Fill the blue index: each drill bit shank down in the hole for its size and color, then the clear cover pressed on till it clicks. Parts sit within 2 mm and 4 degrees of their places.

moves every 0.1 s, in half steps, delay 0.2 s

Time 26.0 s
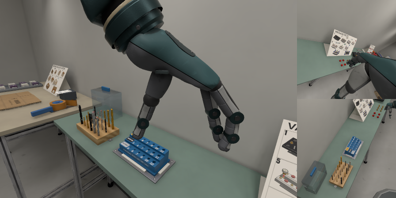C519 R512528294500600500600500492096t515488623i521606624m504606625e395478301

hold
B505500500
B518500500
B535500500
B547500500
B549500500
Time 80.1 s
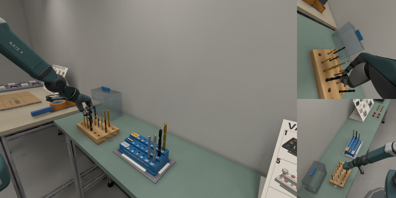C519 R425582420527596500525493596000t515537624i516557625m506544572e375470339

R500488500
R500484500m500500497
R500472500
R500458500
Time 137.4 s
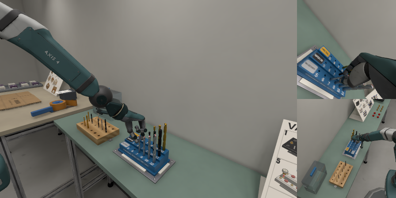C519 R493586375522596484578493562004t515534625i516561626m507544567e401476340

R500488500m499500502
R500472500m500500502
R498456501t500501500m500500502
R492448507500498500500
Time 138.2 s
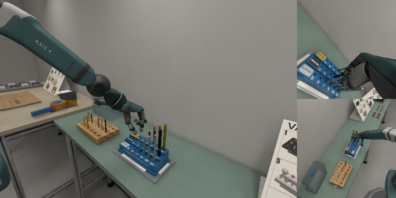C519 R490575378523596484576492564005t515533624i515561625m506543574e393473338

R412498578500474500500
R411502582500474500500
R411506582501474502500
R409510581501474502500
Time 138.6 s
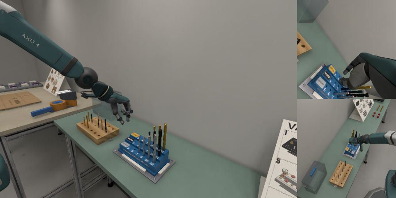C519 R474572391525596488566493575005t515533624i515561625m506543574e384471337

R413516580501474502500
R416522575501474502500
R432534561501480502500
R450542544501486502500
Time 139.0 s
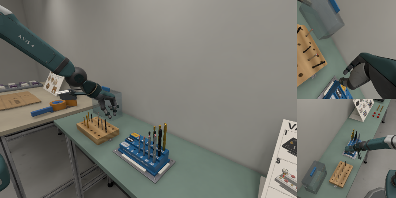C519 R457574407526596492550493586005t515533624i515561625m506543574e380470338

R472548527502492499500
R487548512
R495540504
R499528502
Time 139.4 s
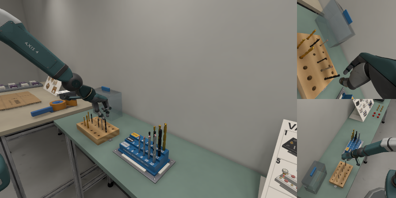C519 R447582416527596495541493591005t515533624i515561625m506543574e382471343

hold
R498504501
hold
hold
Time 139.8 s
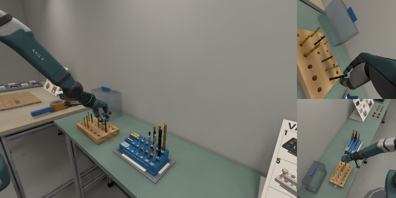C519 R446588416527596496540493591005t515533624i515561625m506543574e385473347

Rt500503500i500496500
hold
Rt500503500i501496500
Rt500503500i501496500
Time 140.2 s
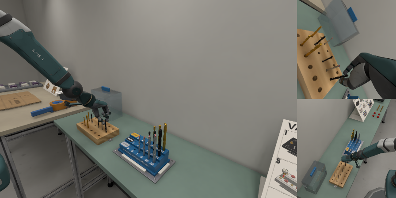C519 R446588416527596496540492591001t515535624i516559625m506544574e385473347

Rt500503500i501496500
Rt500503500i500496500
Rt500501499i500498499
Rt500505498i500495498m500500497
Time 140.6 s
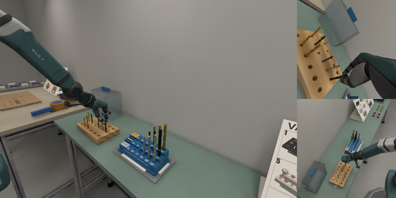C519 R446588416527596496540492591000t515537624i516556626m506544574e385473347

R500496500i501495498
R500492500m500500497
R500486500t501505499m500500497
R500478500m500500497
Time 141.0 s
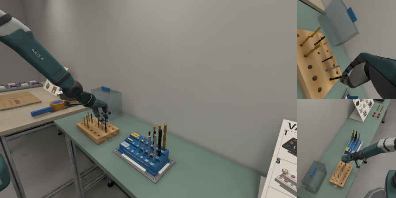C519 R446588416527596496540492591000t515537624i516555625m506544572e385473347

R500464500m500500497
R500452500
R508446493498502501500m500500497
R523446485498506501500
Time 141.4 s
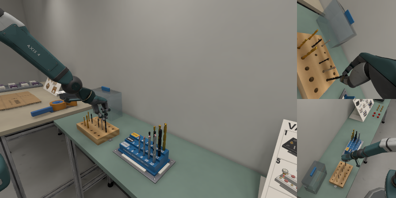C519 R446582416527596496540492591000t515537624i516555625m506544569e382472344

R549454469500514500500
R571462452500520500500
R589472441500524500500
R594478437500526500500
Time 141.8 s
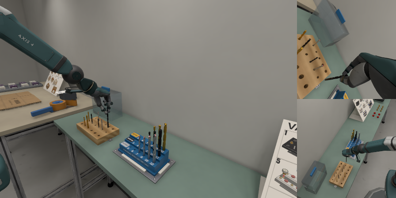C519 R453572412526596494547493588000t515537624i517555625m506544566e378470338

R597484434500526500500
R599488432499524498500
R599492432499522498500
R599496432498522499500
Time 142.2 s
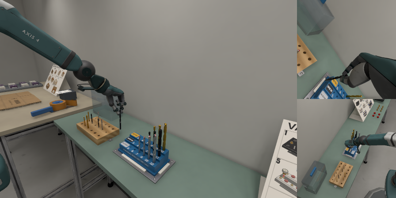C519 R472567400524597490562493578000t515537624i517555625m506544566e382470338

R593502433498520501500
R585508440499518498500
R563520452499514498500
R542530467499508498500
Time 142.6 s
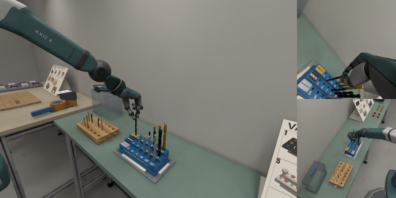C519 R491567387522597486573494568000t515537624i517555625m506544566e390473339

R522530483499504498500
R508522491
R501512496
R499504498
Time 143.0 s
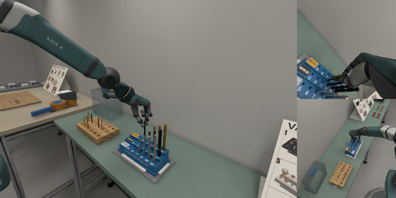C519 R498572382522596485576493564000t515537624i517555625m506544566e398475340

hold
hold
R494506500
R492514500
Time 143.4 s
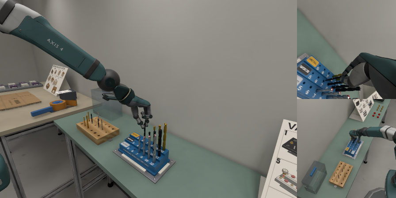C519 R498573382522596484576493564000t515537624i517555625m506544566e399476340

R496516501
R504514501
R508512500
R506510498
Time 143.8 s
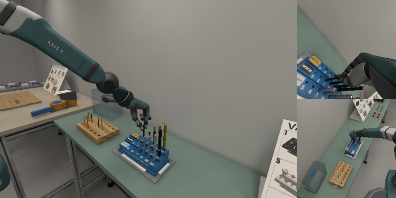C519 R497576382522596485576493565000t515537624i517555625m506544566e399476340

hold
R500502500
hold
hold
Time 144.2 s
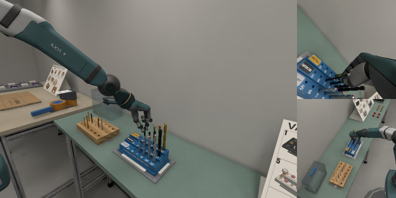C519 R498577381522596484576493564000t515537624i517555625m506544566e401477341

R500506500
R498514501
R498522501
R500524500
R500520500
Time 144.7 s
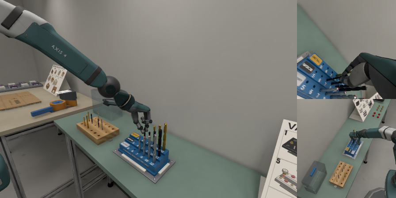C519 R498579382522596484576493564000t515537624i517555625m506544566e401477341

R500514500
R498508501
hold
R500500500
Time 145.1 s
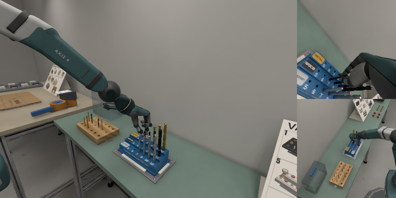C519 R498583382522596484576493564000t515537624i517555625m506544566e404478342

hold
Rt500504499i500496499
Rt500501500i500499500
Rt500499500i500501500
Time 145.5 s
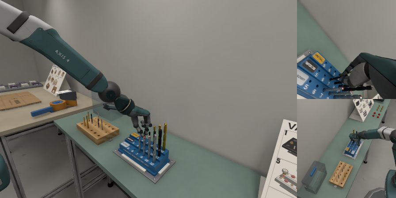C519 R498583382522596484576493564000t515537624i516555625m506544566e404478342

Rt500497500i500503500
Rt501496500i500504500
hold
Rt500499500i499503500m500500502
Rt499499500m500501504
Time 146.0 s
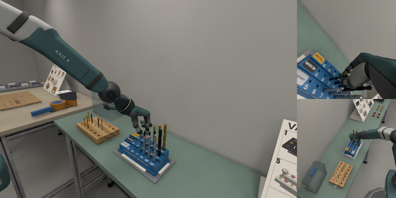C519 R498583382522596484576493564002t515534624i516558625m506544566e404478342

R500498500
R500488500t500499500i500501500m500501504
R500476500m500500502
R498460501m500500502
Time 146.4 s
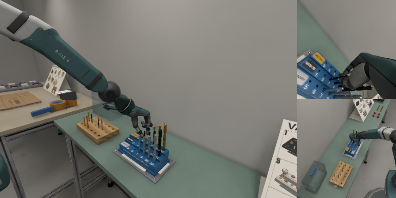C519 R498583382522596484576493564005t515533624i515561625m506545570e404478342

R493450504m500500502
R472452517500496500500
R446464530500490500500
R422478541500484500500m500499501
